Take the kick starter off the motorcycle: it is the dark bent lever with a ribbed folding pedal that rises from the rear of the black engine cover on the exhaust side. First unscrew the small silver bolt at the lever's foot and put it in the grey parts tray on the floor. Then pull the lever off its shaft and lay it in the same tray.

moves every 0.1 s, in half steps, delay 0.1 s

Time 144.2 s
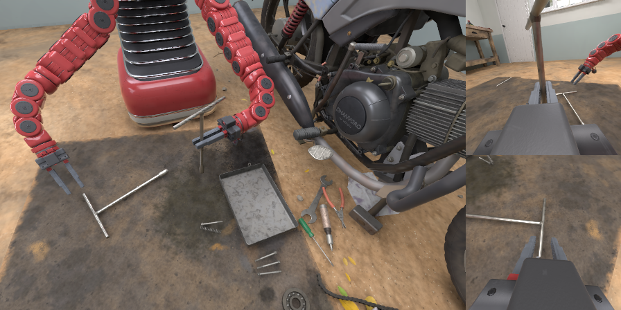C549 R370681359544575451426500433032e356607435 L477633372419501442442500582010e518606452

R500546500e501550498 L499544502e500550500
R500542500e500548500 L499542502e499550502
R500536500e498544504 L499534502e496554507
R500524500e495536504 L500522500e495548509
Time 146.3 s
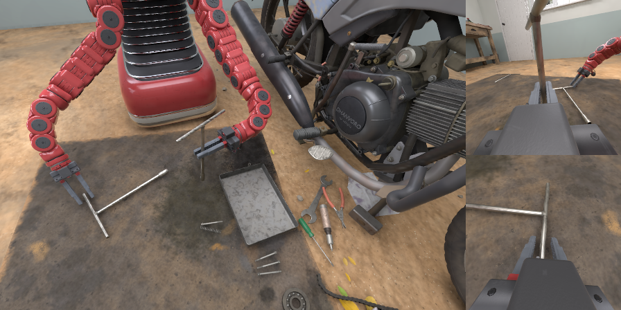C549 R373698358544575451426500433032e359623433 L477644372419501442442500581010e517621454

R500506500
R500508500
R500508500
R500496500
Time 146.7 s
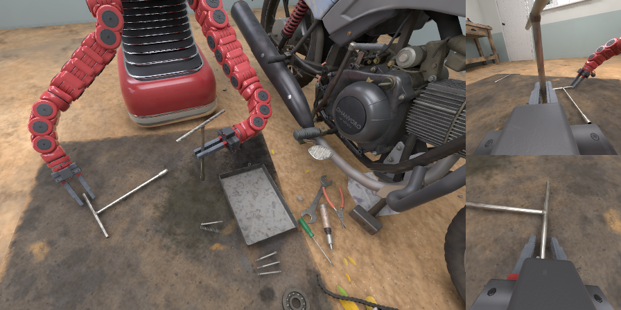C549 R373699358544575451426500433032e359623432 L477644372419501442442500581010e517621454

hold
hold
hold
hold
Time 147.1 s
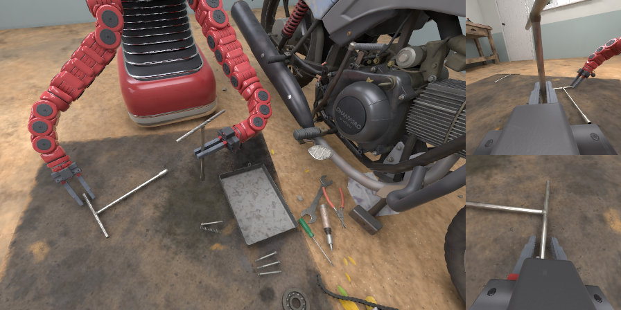C549 R373699358544575451426500433032e359623432 L477644372419501442442500581010e517621454

hold
R500498500
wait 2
R500496500
R500496500500500500468
hold
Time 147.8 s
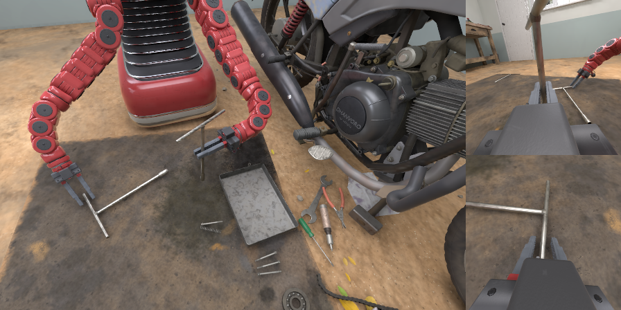C549 R372699358544575451426500433032e359623432 L477644372419501442442500581010e517621454

hold
hold
hold
hold
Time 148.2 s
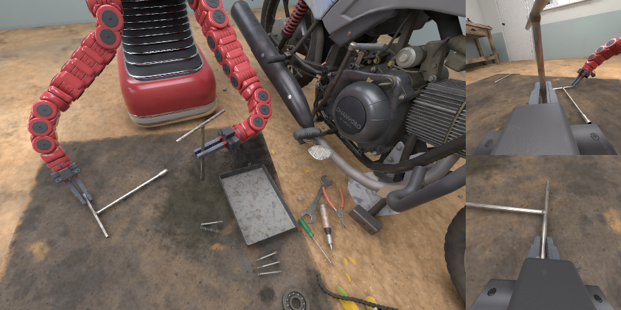C549 R373699358544575451426500433012e359623432 L477644372419501442442500581010e517621454

R501496498
R503496495
R507496486500502500500
R511496474500506500500
R516494461498508499500
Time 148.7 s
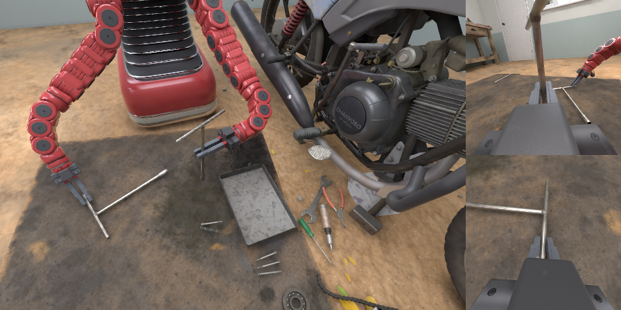C549 R373699357544576452426500433012e360622430 L477644372419501442442500581010e517621454

R519492449498512499500
R524492445498514499500
R526492444498518499500
R533492445498520499500e551480454
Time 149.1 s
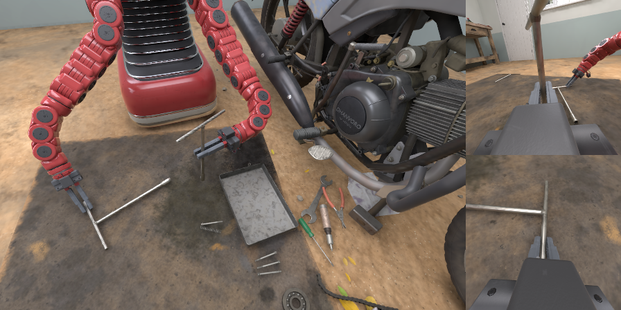C549 R377699348541575448421500438012e366620423 L477644372419501442442500581010e517621454

R534494448500522500500
R533494454500524500500
R535494462500524500500
R533494470500524500500
